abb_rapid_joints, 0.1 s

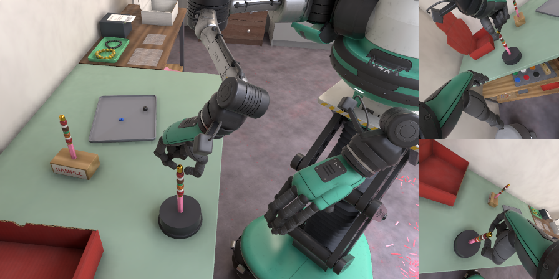R joints 97 31 -96 92 62 -108 127, 540 -163 154, 0 0 -100, 36 -93 -1, 8, tips 18 30 106, 18 61 107, 7 45 63, -10 42 56, -22 42 51. L joints 60 46 -61 127 47 -77 41, 437 52 147, 1 -1 -100, -86 51 -1, 96, tips 15 12 123, 21 -106 124, 4 -106 125, -13 -107 122, -28 -104 102. Torso joints 262. Camera 829 191 617, -55 -54 -64, -72 69 5
T_ROB_R: MoveAbsJ [97.0,30.6,-96.4,92.2,62.1,-107.6,127.3], vmax, fine, tool0;
T_ROB_R: g_MoveTo 8.2;
T_ROB_R: Set_thumb [17.7,29.7,105.8];
T_ROB_R: Set_index [18.0,61.3,107.1];
T_ROB_R: Set_middle [6.6,44.6,62.8];
T_ROB_R: Set_ring [-10.3,42.2,56.0];
T_ROB_R: Set_little [-22.0,41.5,50.8];
T_ROB_L: MoveAbsJ [59.9,46.1,-60.7,126.8,46.8,-76.6,41.1], vmax, fine, tool0;
T_ROB_L: g_MoveTo 96.0;
T_ROB_L: Set_thumb [15.1,12.0,123.1];
T_ROB_L: Set_index [21.1,-105.7,124.2];
T_ROB_L: Set_middle [4.0,-106.2,125.3];
T_ROB_L: Set_ring [-12.5,-106.9,121.5];
T_ROB_L: Set_little [-28.1,-104.4,102.2];
Set_torso [262.3];

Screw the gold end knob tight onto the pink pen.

T_ROB_R: MoveAbsJ [97.6,32.9,-97.0,95.6,60.1,-104.5,122.1], vmax, fine, tool0;
T_ROB_R: Set_thumb [17.5,29.2,105.8];
T_ROB_R: Set_index [18.1,63.2,107.6];
T_ROB_R: Set_middle [6.6,42.6,69.8];
T_ROB_R: Set_ring [-10.3,41.2,60.0];
T_ROB_R: Set_little [-21.0,39.5,55.8];
T_ROB_L: MoveAbsJ [60.0,46.0,-60.8,126.9,46.7,-76.6,41.1], vmax, fine, tool0;
